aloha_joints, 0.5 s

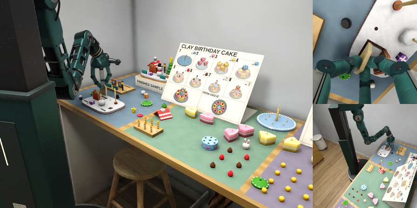R joints -4 7 124 -22 -96 -155, 436 -16 80, 0 0 -100, -86 51 0, 7, tips 0 -15 153, 9 5 152, -9 5 151. Torso joints 644. Base. Camera -646 -533 498, 89 20 -41, 22 -98 0
[-0.071, 0.125, 2.169, -0.378, -1.682, -2.705, 0.04, 0.000, -0.015, 0.153, 0.009, 0.005, 0.152, -0.009, 0.005, 0.151, 0.644, 0.000, 0.000, 0.000]

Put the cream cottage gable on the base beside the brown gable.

[-0.107, 0.071, 2.173, -0.430, -1.597, -2.668, 0.00, 0.000, -0.008, 0.149, 0.005, 0.001, 0.149, -0.006, 0.002, 0.149, 0.644, 0.000, 0.000, 0.000]
